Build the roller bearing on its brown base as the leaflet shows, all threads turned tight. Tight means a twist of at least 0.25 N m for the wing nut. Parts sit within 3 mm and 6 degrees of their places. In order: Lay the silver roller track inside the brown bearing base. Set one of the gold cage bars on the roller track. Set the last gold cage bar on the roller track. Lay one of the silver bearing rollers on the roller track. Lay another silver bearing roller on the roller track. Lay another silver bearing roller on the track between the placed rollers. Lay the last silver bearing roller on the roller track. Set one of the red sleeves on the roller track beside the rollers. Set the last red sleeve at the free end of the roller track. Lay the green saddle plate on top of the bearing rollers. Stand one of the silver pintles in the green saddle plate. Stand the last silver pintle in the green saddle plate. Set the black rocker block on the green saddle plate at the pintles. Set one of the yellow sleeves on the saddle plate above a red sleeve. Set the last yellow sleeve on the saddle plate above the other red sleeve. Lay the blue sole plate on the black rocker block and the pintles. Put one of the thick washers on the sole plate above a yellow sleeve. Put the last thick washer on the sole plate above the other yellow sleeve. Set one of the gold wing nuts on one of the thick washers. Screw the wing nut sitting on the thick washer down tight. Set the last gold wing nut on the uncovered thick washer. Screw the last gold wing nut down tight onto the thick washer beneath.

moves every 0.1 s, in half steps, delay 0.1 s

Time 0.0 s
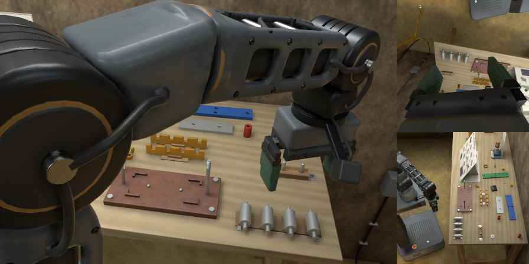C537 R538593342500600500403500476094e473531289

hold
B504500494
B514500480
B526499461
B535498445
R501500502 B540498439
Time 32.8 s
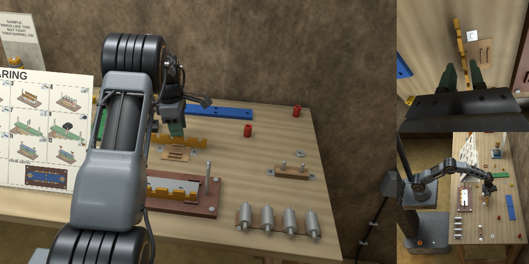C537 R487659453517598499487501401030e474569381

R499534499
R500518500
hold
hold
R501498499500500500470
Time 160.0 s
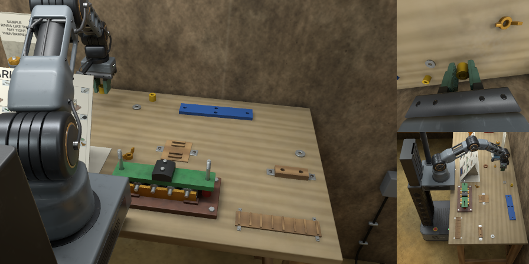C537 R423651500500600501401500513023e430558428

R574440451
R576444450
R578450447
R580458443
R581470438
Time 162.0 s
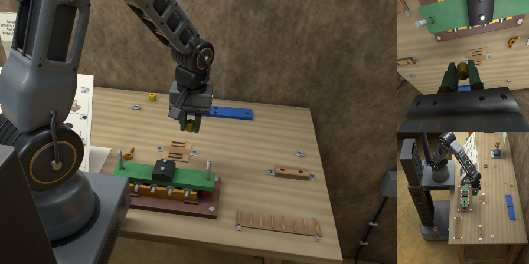C537 R499631418499600500401499513023e455521376

R542502419
R534508433
R521516459
R511520483
R503514497
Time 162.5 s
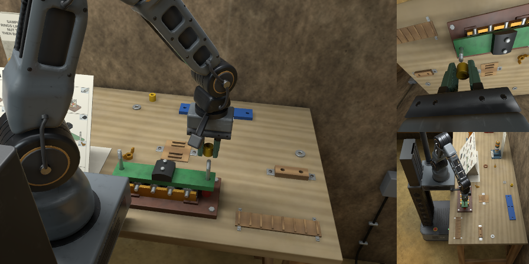C537 R507634401500600500401500513023e459522372

hold
R500500500
hold
hold
R500502500
R500504500
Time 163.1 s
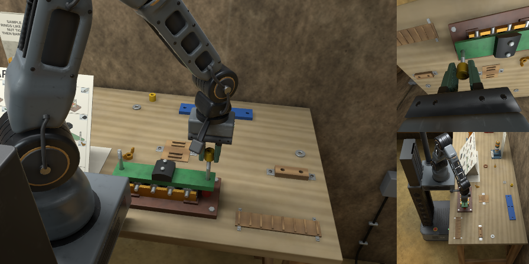C537 R508635401500600500401500513023e459522373

R500508500
R500510500
R500510500
R500510500
R500510500
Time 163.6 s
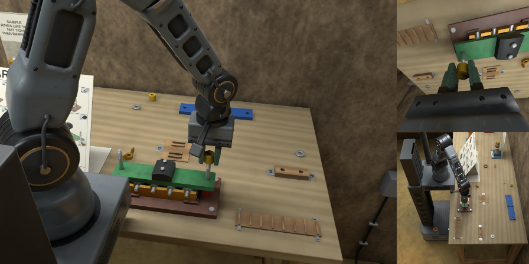C537 R508637401500600500401500513023e461523374

R500510500
R500510500
R500510500
R500510500
R500510500
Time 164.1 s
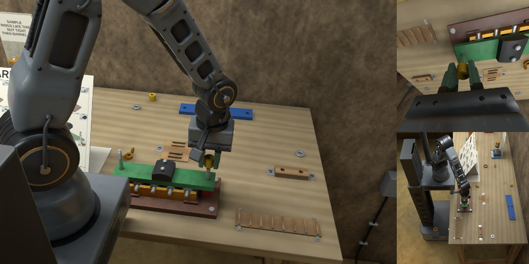C537 R508640401500600500401500513023e463524375

R500510500
R500510500
R500510500
R500508500
R500506500
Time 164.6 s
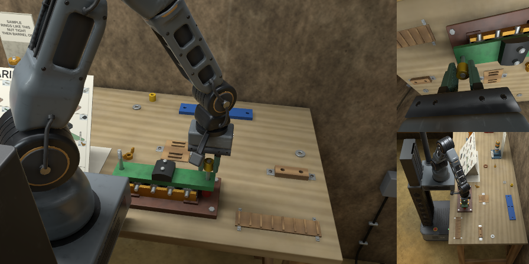C537 R508643401500600500401500513023e465525376

hold
hold
hold
R500512500
R499524499
R499528499
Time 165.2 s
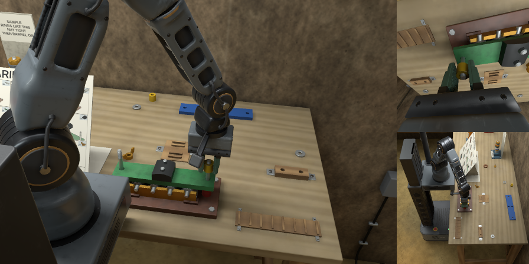C537 R508645401500600500401500513023e467526377

R500526500
R500522500
R500516500500498500510
R500508500500498500508
hold
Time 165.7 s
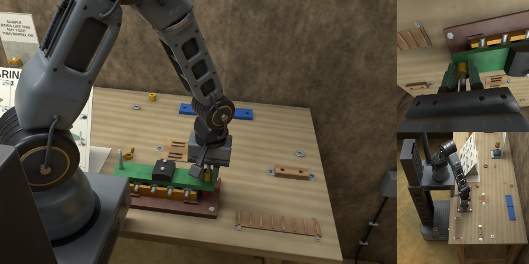C537 R508651401500600500401500513023e471528379

hold
hold
hold
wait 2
R500478500
R500454500
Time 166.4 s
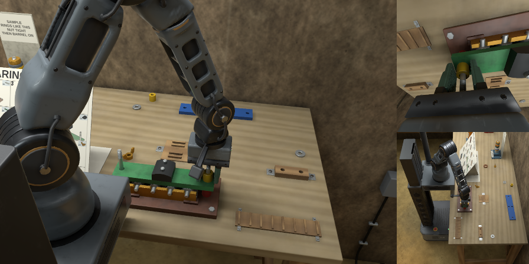C537 R508651401500600500401500512031e471529379

R499432504500504500500
R498424517497508500515
R496446540494518500500
R496474561490528502500
R496492572489534503500
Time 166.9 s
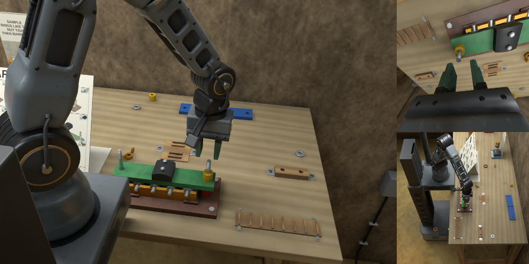C537 R507635407500600497403500522031e460523375

R495498574490536505500
R492500571490534505500
R492500571489534506500
R493502572490534507500
R492500571492534506500
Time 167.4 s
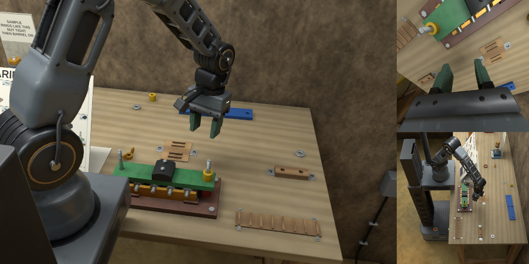C537 R505635429491599487417500555046e465530389

R489500571492534506500
R486500571493534507500
R486500571495534509500
R483500569493534510500
R480500569493534510500
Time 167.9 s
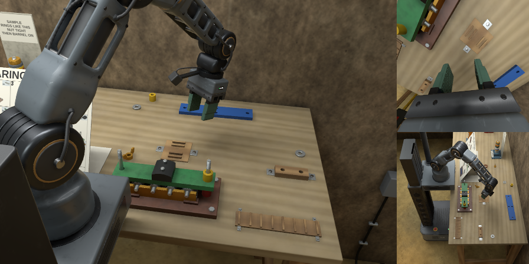C537 R501634446481597484436500577046e468536399

R480500569495534509500
R476498568495534509500
R473498565496534510500
R470500565498534511500
R469500566498534511500
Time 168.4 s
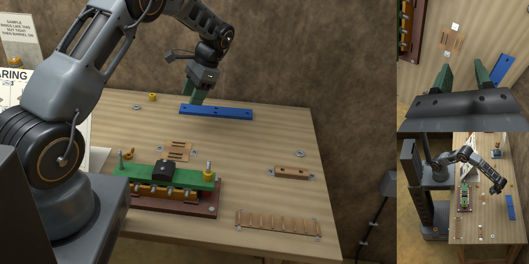C537 R495634464467594487464500593046e470546409

R466500567498534511500
R465502565498534511500
R462506563500534511500
R462512563500534511500
R459518563500534511500
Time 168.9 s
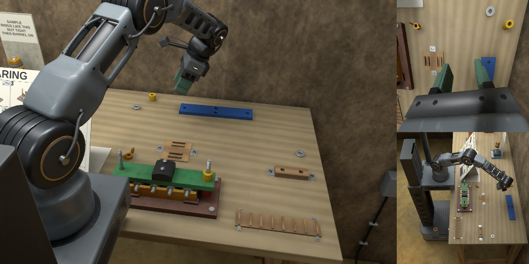C537 R485635482455589498495500600046e469554416

R456526563502534513500
R455530561503534511500
R455532561503534511500
R455536561503534511500
R455540561505534510500
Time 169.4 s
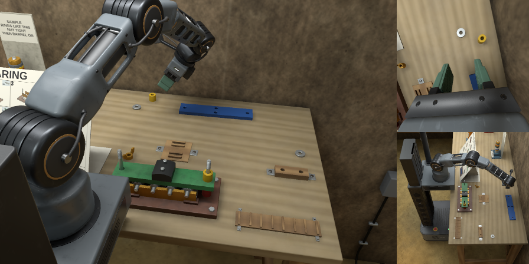C537 R473643499447584514527501596046e467563423

R455542561506534508500
R454540559507534510500
R460534553506530508500
R468528544505526507500
R477522531504518504500
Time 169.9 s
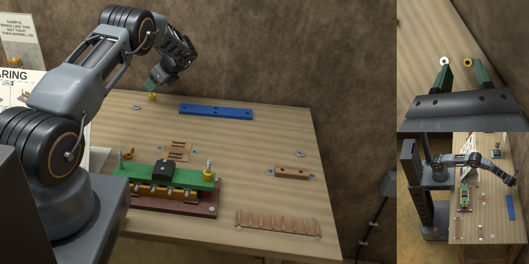C537 R461653514447578533554501584046e462571428

R487514520503512503500
R493506510501506501500
hold
hold
hold
R503514500
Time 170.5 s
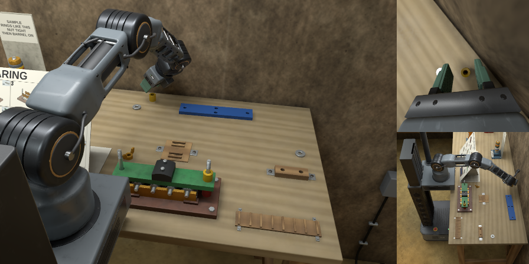C537 R458655518449577539560500580046e460574430

R503530500
R501540499
R501540499
R501532499503502500500
R500522500
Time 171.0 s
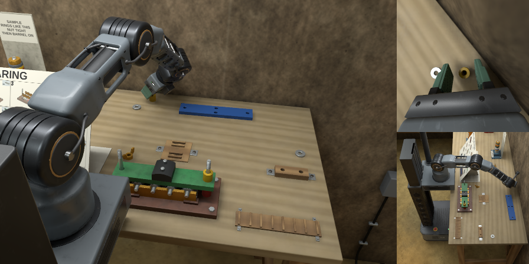C537 R459663518449577539560500580046e461580431

R500510500500500500500
R500504500
hold
R500498500500500500468
hold
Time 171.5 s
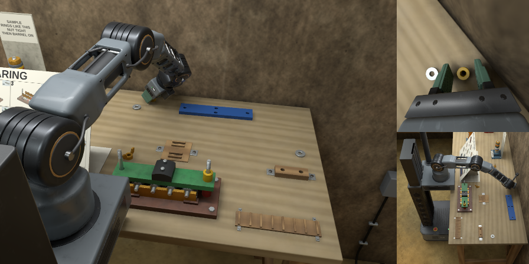C537 R459666518449576539561500579046e461582431

R500500500
hold
hold
hold
hold
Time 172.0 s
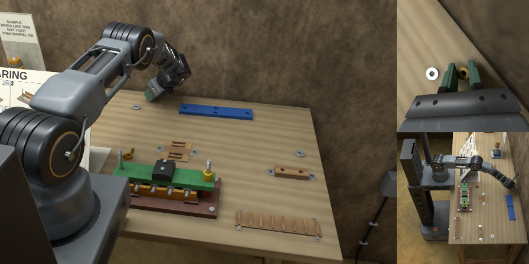C537 R459666518449576539561500579023e461582431

hold
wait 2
R498480496500498500500
R498460485500496500500
R496456451500484500500
R494466418500472500500
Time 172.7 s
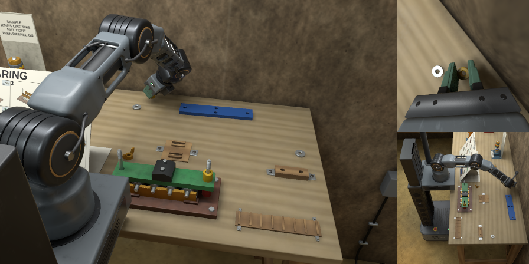C537 R458660513447576537556499583023e461574429

R493470401500466500500
R491470394500464500500
R490470393497464500500
R493470393497464500500
R493470393499462501500
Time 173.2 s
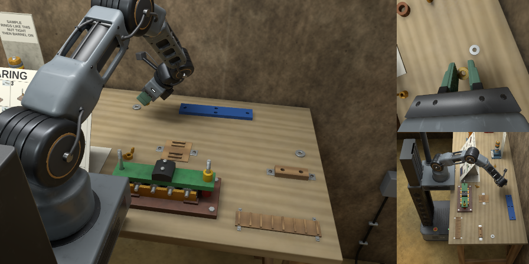C537 R456651486439577519528499596023e463555420

R493470393499462501500
R493470393499464499500
R493470393499464499500
R493470393499462501500
R494470394499462501500
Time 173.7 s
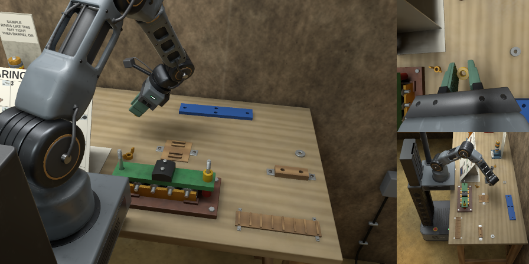C537 R454644460436577500498499600023e462543411

R494470394499464499500
R494468394499464499500
R495468393499462501500
R495470393497462500500
R496470395497464500500
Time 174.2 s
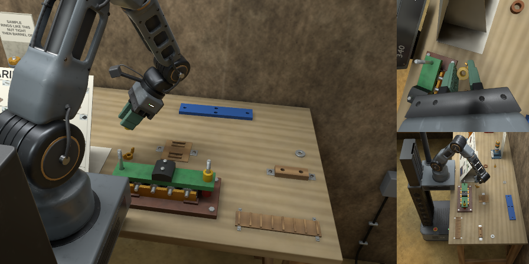C537 R453636431440577478465499594023e458532399

R496472398499466499500
R497478408500468500500
R498486425499474501500
R499502453497484500500
R501514479499492499500
